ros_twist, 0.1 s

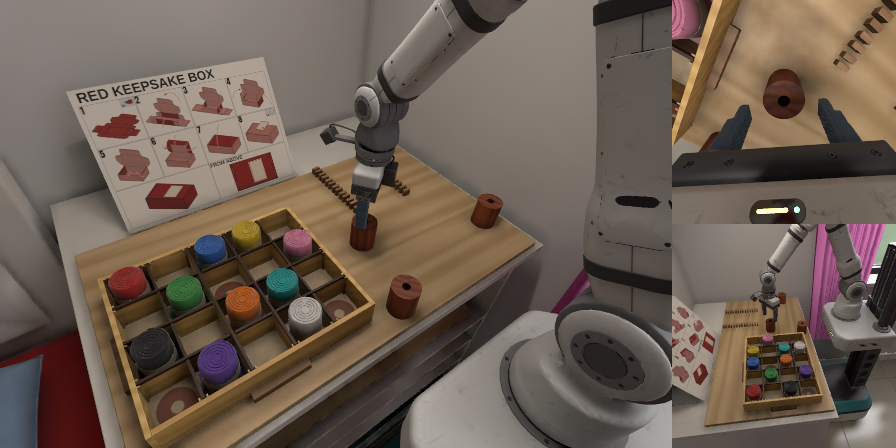R 490 8 112, 0 0 -100, 61 -79 0, 76. Base. Camera 75 399 593, 58 -44 -68, -57 -82 5

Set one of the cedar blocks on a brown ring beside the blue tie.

twist: {linear: {x: 0.006, y: 0.004, z: -0.083}, angular: {x: 0.00, y: 0.00, z: 0.00}}
gripper: {position: 0.076}
cmd_vel: {linear: {x: 0.000, y: 0.000}, angular: {z: 0.00}}
